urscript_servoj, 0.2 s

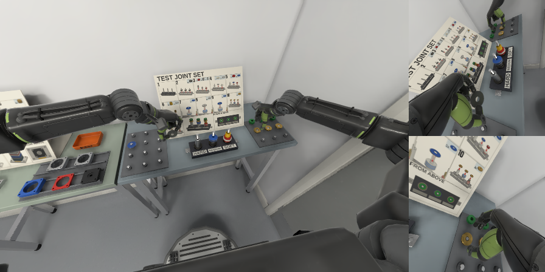R joints 80 67 -88 99 56 -58 53, 543 -373 869, 0 -1 -100, 98 -18 0, 46, tips 15 16 124, 23 77 125, 6 78 125, -10 40 66, -21 39 60. L joints 96 38 -97 108 75 -52 31, 486 47 929, 0 0 -100, -70 71 0, 20, tips 17 -23 106, 17 -70 108, 6 -45 64, -10 -42 58, -22 -41 52. Torso joints 366. Base. Head -10 48. Camera 100 -15 1333, 66 -12 -75, -17 -98 0
servoj([1.4034, 1.1736, -1.5432, 1.7308, 0.9744, -1.0168, 0.9180]) # right
rq_move(132) # right
set_thumb([0.015, 0.016, 0.124]) # right
set_index([0.023, 0.077, 0.125]) # right
set_middle([0.006, 0.078, 0.125]) # right
set_ring([-0.010, 0.040, 0.066]) # right
set_little([-0.021, 0.039, 0.060]) # right
servoj([1.6745, 0.6635, -1.6971, 1.8854, 1.3129, -0.9117, 0.5405]) # left
rq_move(203) # left
set_thumb([0.017, -0.023, 0.106]) # left
set_index([0.017, -0.070, 0.108]) # left
set_middle([0.006, -0.045, 0.064]) # left
set_ring([-0.010, -0.042, 0.058]) # left
set_little([-0.022, -0.041, 0.052]) # left
set_torso([0.366])
set_base([0.000, 0.000, 0.0000])
set_head([-0.1743, 0.8391])

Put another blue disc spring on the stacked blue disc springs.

servoj([1.4078, 1.1754, -1.5410, 1.7328, 0.9791, -1.0208, 0.9147]) # right
rq_move(131) # right
servoj([1.6981, 0.4825, -1.7001, 1.8200, 1.2245, -0.9750, 0.7862]) # left
rq_move(243) # left
set_thumb([0.016, -0.025, 0.105]) # left
set_index([0.018, -0.065, 0.106]) # left
set_ring([-0.010, -0.042, 0.057]) # left
set_little([-0.021, -0.041, 0.053]) # left
set_torso([0.364])
set_base([0.000, 0.000, -0.0002])
